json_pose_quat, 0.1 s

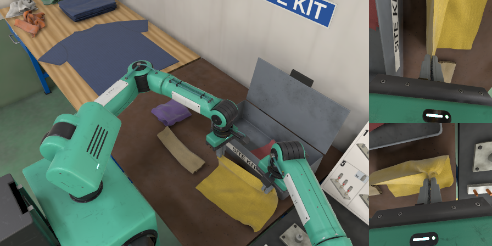R 541 -202 125, -1 13 -99, -2 -99 -13, 3. L 540 16 103, 1 0 -100, -100 2 -1, 3. Base. Camera -7 -480 1012, 43 55 -71, 78 -63 -2
{"right": {"position": [0.541, -0.202, 0.125], "rotation": [0.067, -0.998, 0.010, 0.008], "gripper": 0.003}, "left": {"position": [0.540, 0.016, 0.103], "rotation": [0.004, -0.701, 0.714, -0.004], "gripper": 0.003}, "base": [0.000, 0.000, 0.000]}

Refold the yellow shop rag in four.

{"right": {"position": [0.536, -0.202, 0.122], "gripper": 0.006}, "left": {"position": [0.535, 0.015, 0.101], "gripper": 0.006}}
